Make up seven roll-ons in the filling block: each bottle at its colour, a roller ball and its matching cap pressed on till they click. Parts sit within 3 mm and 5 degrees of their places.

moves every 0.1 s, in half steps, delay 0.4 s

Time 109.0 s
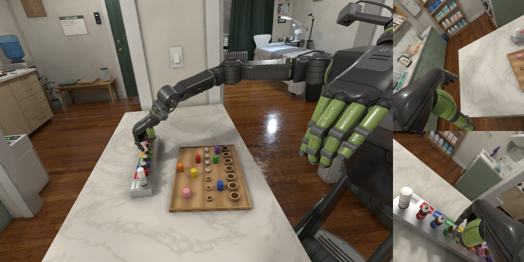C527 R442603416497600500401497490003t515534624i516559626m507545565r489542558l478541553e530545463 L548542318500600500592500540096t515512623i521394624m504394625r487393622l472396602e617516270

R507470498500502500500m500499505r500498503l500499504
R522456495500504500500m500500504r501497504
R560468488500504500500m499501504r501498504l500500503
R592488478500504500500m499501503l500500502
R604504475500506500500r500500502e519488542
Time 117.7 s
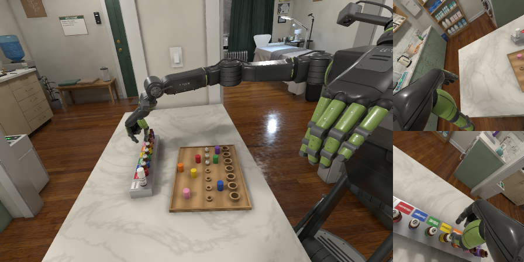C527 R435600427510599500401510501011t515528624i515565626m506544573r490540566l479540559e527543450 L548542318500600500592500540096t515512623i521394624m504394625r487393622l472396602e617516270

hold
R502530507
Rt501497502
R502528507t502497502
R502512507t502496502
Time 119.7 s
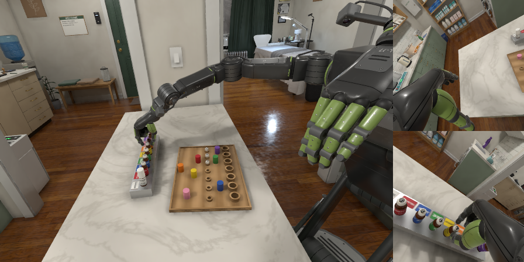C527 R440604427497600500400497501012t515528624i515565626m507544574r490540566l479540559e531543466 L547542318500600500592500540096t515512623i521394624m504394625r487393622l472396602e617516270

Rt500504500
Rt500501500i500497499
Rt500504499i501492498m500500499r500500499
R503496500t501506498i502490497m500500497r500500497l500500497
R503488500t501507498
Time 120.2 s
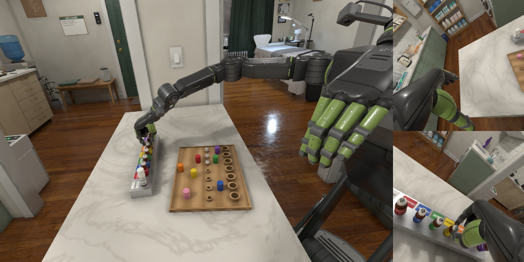C527 R440604427497600500400497501005t515531624i516560626m507544574r490540566l479540559e531543466 L548542318500600500592500540096t515512623i521394624m504394625r487393622l472396602e617516270

R503478500t501509498i501492498m500500497r500500497
R503480500m500500497r500500497l500500498
Rm500500497l500501498
Rt500506498i501493497m500500497r500500497l500501498
Rt500505499i501494498m500500497r500501498l500501498
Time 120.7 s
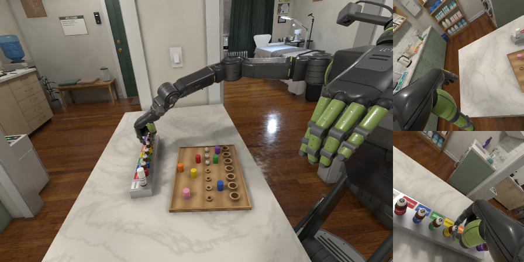C527 R440602428497600500400497501004t515531624i516557626m507544571r490540563l479540556e531542467 L548542318500600500592500540096t515512623i521394624m504394625r487393622l472396602e617516270

Rt500503499i500496499m500500499l500500499
R504504498t501506499i501495499r499501501l500500501
R504514498i501494498
R504512498i501495498
Rt500504499i500496499m500500501
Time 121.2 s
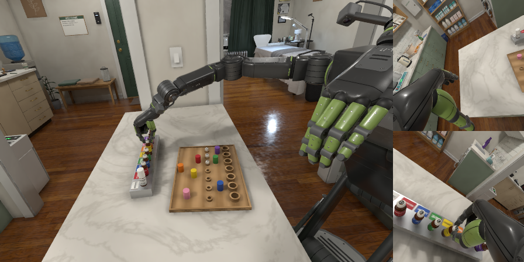C527 R440601428497600500400497501004t515531625i516558626m507544567r491541559l478541553e532541467 L548542318500600500592500540096t515512623i521394624m504394625r487393622l472396602e617516270

Ri500497499r500500501l501499501
Rm500500502
Rt500503499
R503498500t500501500i500499500m499500500
Rt500499500i500501500m500500499r500500499l500501499
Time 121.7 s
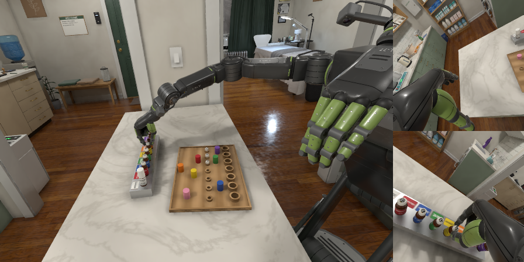C527 R440603427497600500400497501004t515531625i516558626m507544568r490542560l478541555e531542466 L548542318500600500592500540096t515512623i521394624m504394625r487393622l472396602e617516270

Rt500497500i500503500
R503496500t500495500i499505500
R507478501t500494500i499509500m500500502r500500502l500500502
R514458499t500498500i499506500l500498503
R545460496i500503499
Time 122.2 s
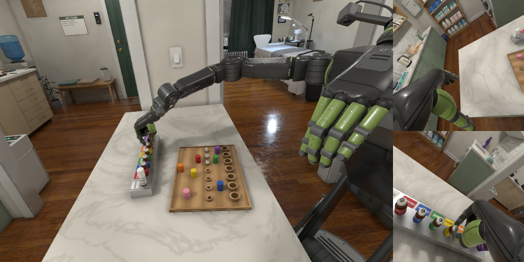C527 R440603428497600500400497501006t515530625i516559626m506544568r490541561l479540555e531543466 L548542318500600500592500540096t515512623i521394624m504394625r487393622l472396602e617516270

R582478495500502500500t500502500m500500502r500500502l501499503
R605498496m500500502r500500502
R612512494500502500500m500500502r500500502
R612522494m499500502
R610526493r500499501
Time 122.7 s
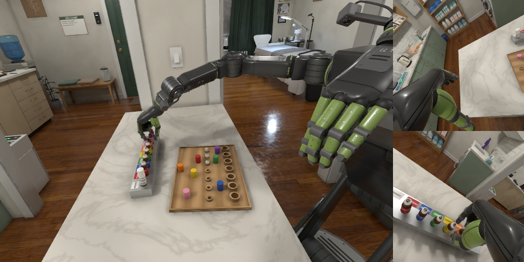C527 R447597427497600500400497501014t515526625i515566625m507544570r490541563l478539558e533540471 L547542318500600500592500540096t515512623i521394624m504394625r487393622l472396602e617516270

R611528491m500500502
R611532491r500499501
R604534493501502498500
R593534494
R569532495
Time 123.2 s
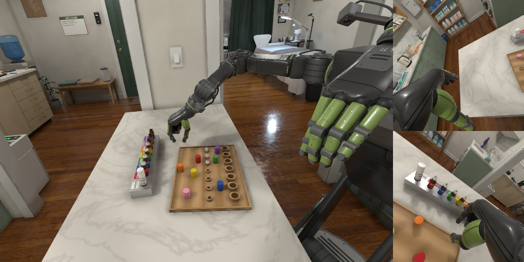C527 R479602425496600500400496503013t515527625i515567625m506544574r490541565l479539559e545541490 L548542318500600500592500540096t515512623i521394624m504394625r487393622l472396602e617516270

R542526496e502502504
R521516497
hold
hold
hold
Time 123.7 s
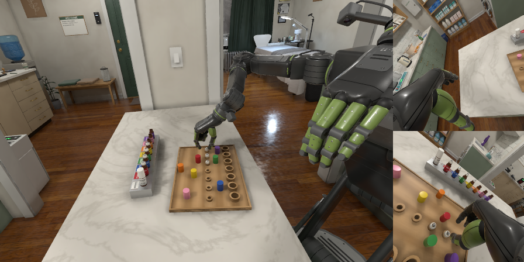C527 R499611424496600501400496504013t515527625i515567625m507544574r490540566l479539560e549544494 L548542318500600500592500540096t515512623i521394624m504394625r487393622l472396602e617516270

R503516500
R501532498499500502500
R500536500
R500528500
R503516500
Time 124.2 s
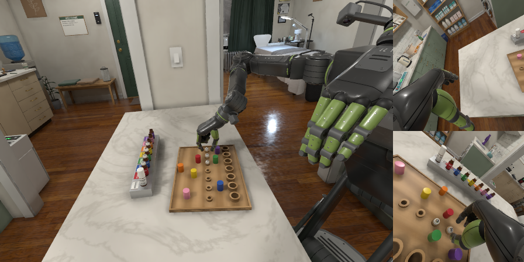C527 R501612424497600501400497503013t515527625i515567625m507544574r490540566l479539560e549544494 L548542318500600500592500540096t515512623i521394624m504394625r487393622l472396602e617516270

hold
hold
hold
R503498500t501506499i500496500
R503492500t501506500
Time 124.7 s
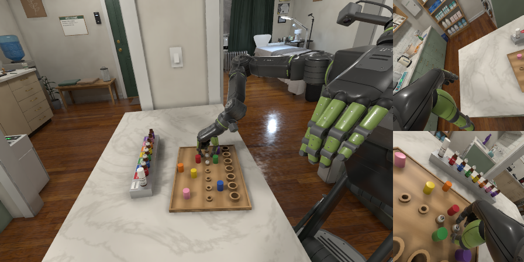C527 R501620424496600500400496503012t514528625i515567625m507544574r490540566l479539560e548546492 L548542318500600500592500540096t515512623i521394624m504394625r487393622l472396602e617516270

Ri500496500
Rt500499500i500496500
Ri500496500
Rt500503499i500499500
Rt501508498i501495498m500500498r500500499l500500499
R503494500t501509498i501494498m500500497r500500497l500500497
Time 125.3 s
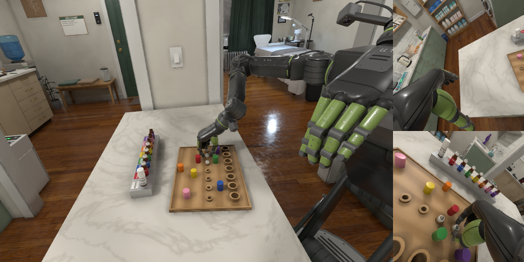C527 R501619424497600500400497503007t515532625i515563625m507544574r490540566l479539560e548546492 L547542318500600500592500540096t515512623i521394624m504394625r487393622l472396602e617516270

R499480502m500500497
R492464504m500500497r500500497l501500497
R467454509m500500497r500500497l501501498
R439454514m500500497l501501498
R419458519m500500497r500500497l500500498
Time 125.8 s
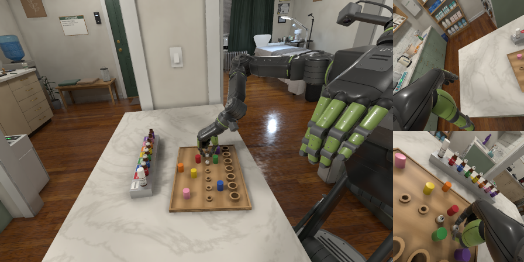C527 R501619424496600500400496503003t515534624i516560625m507544573r490540565l479539558e548546493 L548542318500600500592500540096t515512623i521394624m504394625r487393622l472396602e617516270

R414462519500500500500t500506499m500500497r500501497l500500498
R412468521
R410468521i501494498m500500497l500501499e479484475 Le500500500
R410470521
R410470521r500501499l500501499
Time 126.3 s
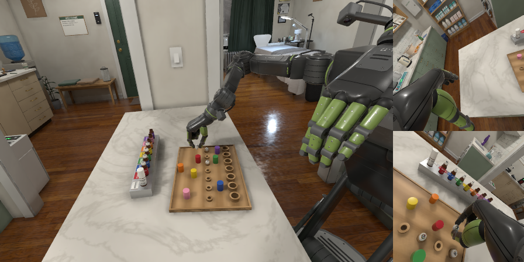C527 R488608427497600500400497504003t515534624i516561625m507544568r490540560l479540555e548543493 L548542318500600500592500540096t515512623i521394624m504394625r487393622l472396602e617516270

R411474522
R411476522
R418482520
R429488516
R450498510
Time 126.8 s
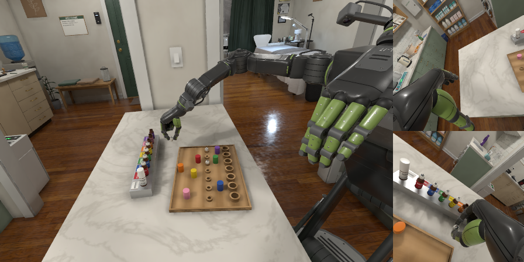C527 R460600433497600500400497504003t515534624i516560625m507544565r490541558l478541552e541539484 L548542318500600500592500540096t515512623i521394624m504394625r487393622l472396602e617516270

R471506507
R489504504
hold
hold
Rt501507498r499501500
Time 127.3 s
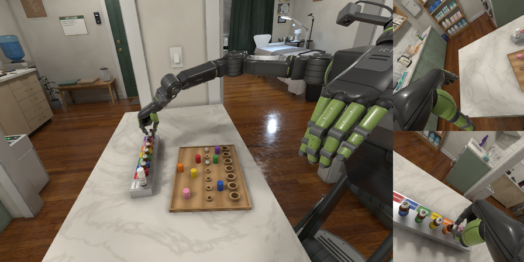C527 R441598438497600500400497504003t515534624i516560625m507544564r490542557l478541552e535540474 L547542318500600500592500540096t515512623i521394624m504394625r487393622l472396602e617516270

R503500500
R504506498
R507510498
R506516499
R503520500
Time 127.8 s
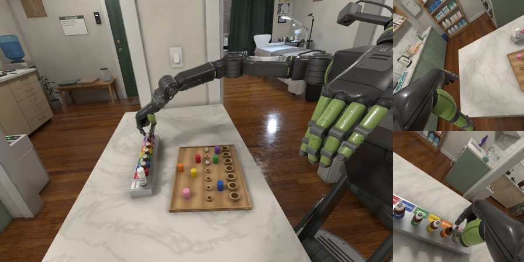C527 R439598439496600500400496504003t515534624i516560625m507544564r490542557l478541552e534541472 L548542318500600500592500540096t515512623i521394624m504394625r487393622l472396602e617516270

R504512498
hold
hold
R503498500
Rt501505499i501496499
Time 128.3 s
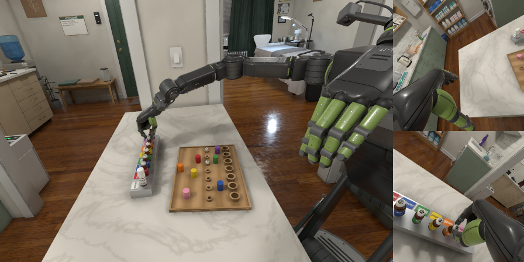C527 R440603439496600500400496504003t515535624i516561625m507544564r489542558l478541552e534542472 L548542318500600500592500540096t515512623i521394624m504394625r487393622l472396602e617516270

Rt500502500i500499500
Rt500499500i500501500
Rt500497500i500503500
Rt500496500i500503500
hold
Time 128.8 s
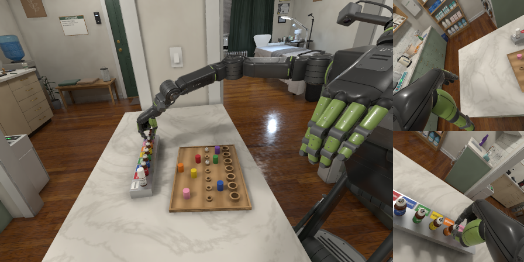C527 R440603439496600500400496504003t515535624i516561625m507544564r489542558l478541552e534542472 L548542318500600500592500540096t515512623i521394624m504394625r487393622l472396602e617516270

Rt500496500m500499503r500499502l500499502
Ri499500500m500499505r500498504l500499504
R503494500i499501500m500500504l500499503
R503480500t500499500m500500502r501498504
R500468500500500497500m500500502l501500502
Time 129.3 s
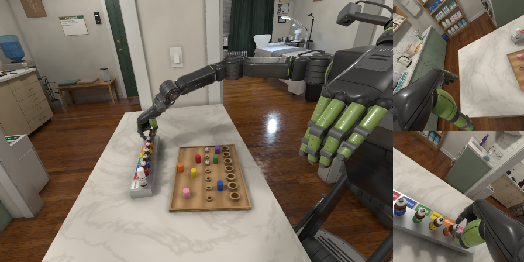C527 R440603439496600500400496504009t515531625i516565625m507544564r489542558l478541552e534543472 L548542318500600500592500540096t515512623i521394624m504394625r487393622l472396602e617516270

R490472499500500487500r500500502
R479482500499500476500m499500502r500500502
R475490495500500479500m499500502l500500502
R478496495501500490500m500500502r500500502
R487500500m500500502r500501501
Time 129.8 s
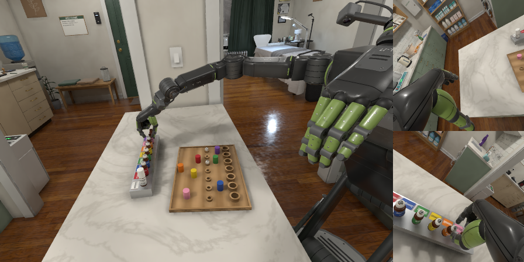C527 R440600439497600500400497504011t515528624i515566625m507543569r490539563l478540556e534541472 L548542318500600500592500540096t515512623i521394624m504394625r487393622l472396602e617516270

R499506502m500500502
R504512501499500502500l500499501
R506516502m500501502
R506522502
R503530503t500499500
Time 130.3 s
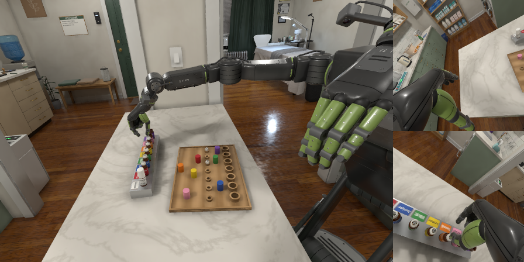C527 R434599438511599500401511504011t515528624i515566625m506543572r490540566l478540559e528542454 L547542317500600500592500540096t515512623i521394624m504394625r487393622l472396602e617516270

R502530504
Rt501497501
hold
Rt501496502
hold
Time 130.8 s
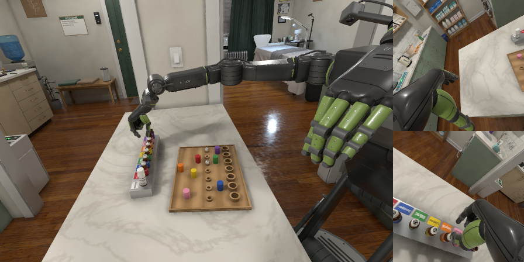C527 R434600438510599499401510504010t515530624i515566625m506544574r490540566l478539560e528544453 L548541317500600500592500540096t515512623i521394624m504394625r487393622l472396602e617516270

R502516504t501495502
R500494503t501495502
R502484504502500507500t501495502
R516486503502500517500t500498501
R530490504502502523500t500502499
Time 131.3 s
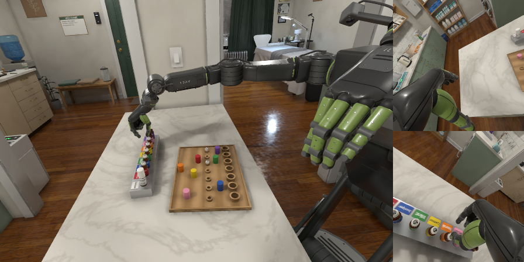C527 R434600438511599499401511504010t515530624i515566625m506544574r490540566l478539560e527544452 L548542317500600500592500540096t515512623i521394624m504394625r487393622l472396602e617516270

R534498500500500521500t500503499e525488567
R525512495e513498532
R515522494e502508507
R507522495e501508498
R504514495
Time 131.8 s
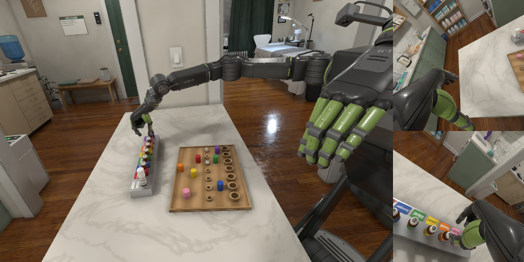C527 R437598439499600501400499505014t515526625i515566625m506544574r490540566l478539560e533540470 L548542318500600500592500540096t515512623i521394624m504394625r487393622l472396602e617516270

R503504497
hold
R506496499
hold
hold
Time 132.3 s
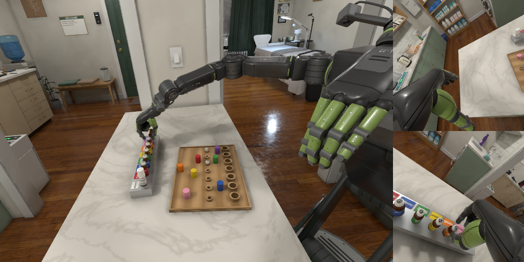C527 R439603439497600501400497504013t515527625i515566625m506544574r490540566l478539560e533541471 L547542318500600500592500540096t515512623i521394624m504394625r487393622l472396602e617516270

Rt499506500i500495500
hold
Rt500505500i501495500
Ri500499500
Rt501506498i501495498m500500499r500500499l501500499
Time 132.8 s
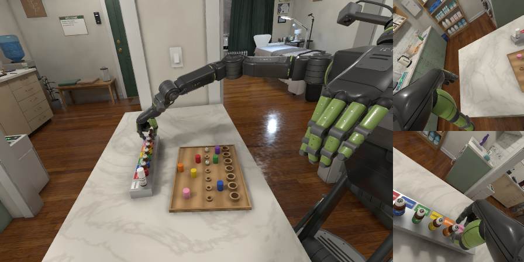C527 R439603439497600500400497504013t515527625i515566625m506544574r490540566l478539560e533541471 L548542318500600500592500540096t515512623i521394624m504394625r487393622l472396602e617516270

Rt501508498i501493498m500500497r500500497l501500497
R503492500t501506498i501494498
R503482500m500500497r500500497l501500497
R504478498m500500497r500500497l501500497
R504484498m500500497
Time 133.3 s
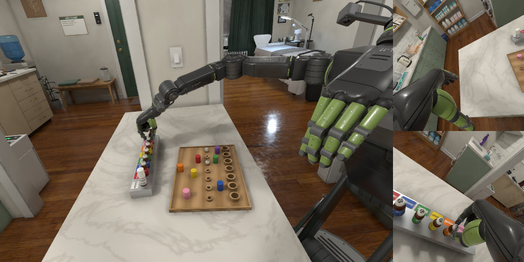C527 R439603439497600500400497504004t515533625i516561625m506544574r490540566l478539560e533541471 L548542318500600500592500540096t515512623i521394624m504394625r487393622l472396602e617516270

Rm500500497r500501497l500501498
Rm500500497
Rt500506499m500500497l500501499
R503500500t500507498m500500497r499501499l500501499
R503510500r499501499l500501499
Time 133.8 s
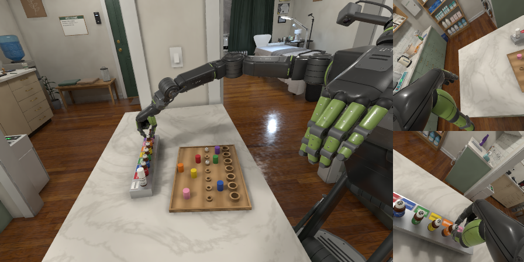C527 R439601439497600500400497504003t515534624i516560625m507544570r491540561l479539555e534540471 L548542318500600500592500540096t515512623i521394624m504394625r487393622l472396602e617516270

R504514498
R504508498
hold
hold
Rt500505499r500501499
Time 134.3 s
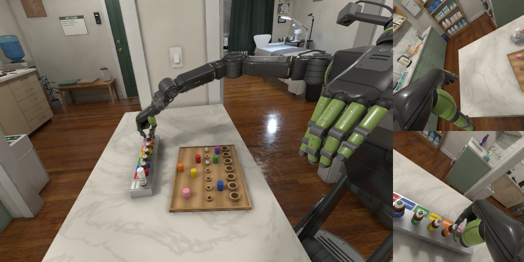C527 R439602439497600500400497504003t515535624i516561625m507544565r490542558l479541553e533541471 L548542318500600500592500540096t515512623i521394624m504394625r487393622l472396602e617516270

R503498500t500502500i500498500
Rt500499500i500501500r500499500
R504492498t500497500i500503500r500499501
R508472496499496502500t500496500i500504500
R520456498499492502500
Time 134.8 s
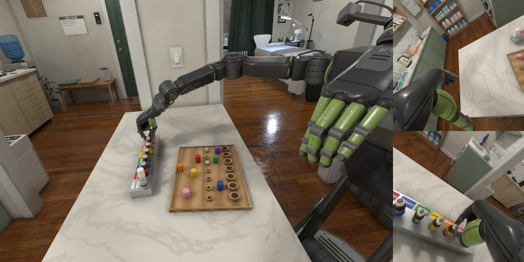C527 R439603439497600500400497504003t515535624i516561625m507544565r490542558l478541553e533541471 L548542318500600500592500540096t515512623i521394624m504394625r487393622l472396602e617516270

R554464498500490500500t500496500m500499503r500500502l500499502
R589482496500490500500m500498504r500500504
R608500496500490500500i499501500m500500507l501498503
R614514494501490498500r500500503l501498503
R613524493501490498500r500500502l501499503
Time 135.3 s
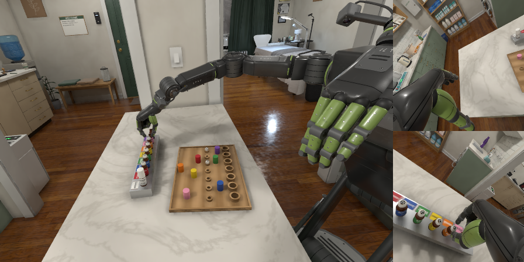C527 R441599438496600500400496501009t515530624i516565625m507544565r490541559l479541553e535540474 L547542318500600500592500540096t515512623i521394624m504394625r487393622l472396602e617516270

R613528493501490498500m499500502r500500502l500500502
R613530493498490499500m499500502r500500502
R610530493498488499500l500500501
R603534495500488497500r500499501l500500501
R590534495501490498500m500500501r500499501l500500501
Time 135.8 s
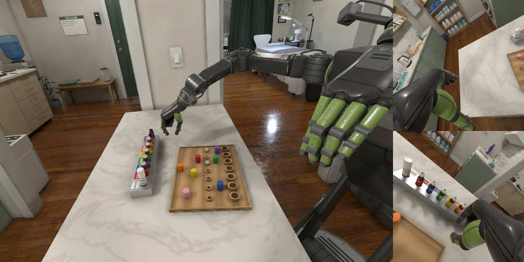C527 R468600437496600500400496491012t515528624i515566625m507544572r490541563l479538557e548540493 L548541318500600500592500540096t515512623i521394624m504394625r487393622l472396602e617516270

R565530494
R539524496
R520514498
hold
hold
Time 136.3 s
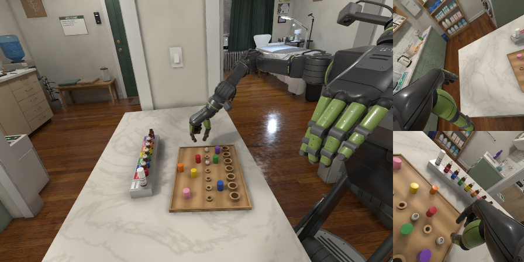C527 R496608435496600500402496481012t515528624i515566625m506543574r490540566l479539559e561543504 L548542318500600500592500540096t515512623i521394624m504394625r487393622l472396602e617516270

hold
R501514498
R500532497
R501536498
R501530498
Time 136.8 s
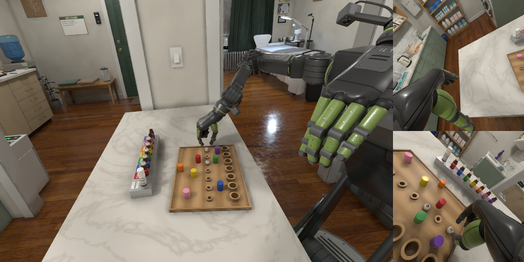C527 R501612435497600500402497481012t515528624i515566625m506543574r490540566l478539559e563544505 L547542318500600500592500540096t515512623i521394624m504394625r487393622l472396602e617516270

R503516500
hold
hold
Rt501499500
Rt501504500i501495500
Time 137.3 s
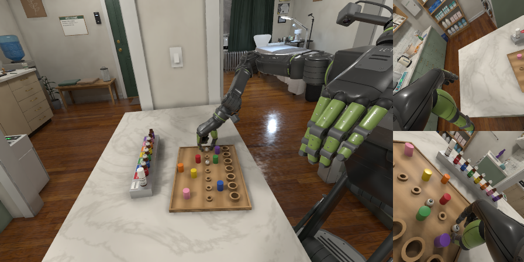C527 R501620435497600500402497481012t514527624i515566625m506543574r490540566l478539559e561545503 L548542318500600500592500540096t515512623i521394624m504394625r487393622l472396602e617516270

R503496500i500495500
R503492500i500495500
Rt500504500i499500500
Rt500501499i500497499
Rt500505498i501493498m500500498r500501498l501501499
Rt500506498i501492498m500500497r500500497l501501497
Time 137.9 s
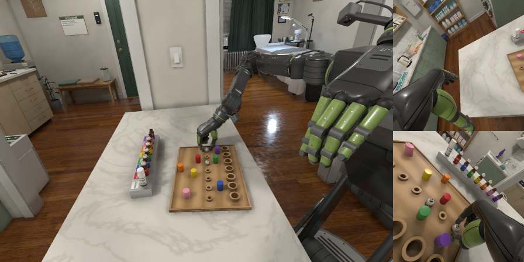C527 R501619435497600500402497481007t515531624i515563626m506543574r490540566l478539559e561545503 L548542318500600500592500540096t515512623i521394624m504394625r487393622l472396602e617516270

Rm500500497r500500497
R501494498t501504499i501495499m500500497r500500497l500500498
R500480500500506500500t501505499m500500497r500500497l500500498
R490462502500510500500m500500497r500500497l500500498
R465454507500512500500m500500497r500500497l500501498e488488495
R439454514500514500500t501506499m500500497r500501498l500501498e479486488
